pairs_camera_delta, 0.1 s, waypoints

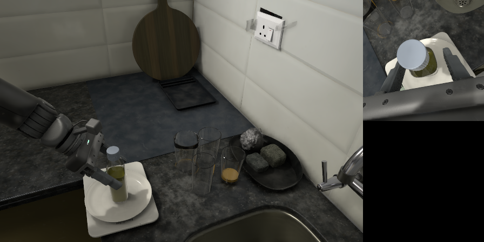R -153 123 725, 69 58 44, 3 58 -81, 71. Camera 1488, 1 -81 -58

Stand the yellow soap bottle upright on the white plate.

position x=-5 y=-8 z=-6 rotation rx=+0.1 ry=-0.8 rz=+0.0 grip=+13
